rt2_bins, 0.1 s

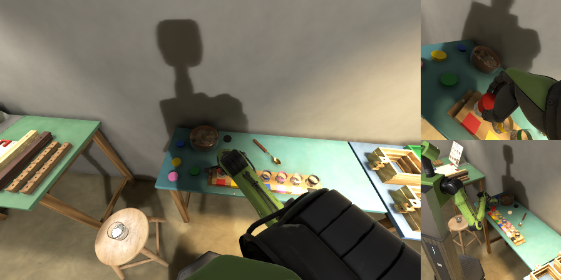R 419 -271 84, 1 0 -100, 89 -45 1, 38, tips 15 18 124, 24 70 125, 7 71 124, -10 43 56. Base. Head -30 49. Camera 115 -39 702, 57 -33 -75, -50 -87 0

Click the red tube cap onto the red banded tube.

0 128 128 129 128 128 128 194 128 130 127 128 127 128 128 127 127 128 128 128 128 128 128 128 128
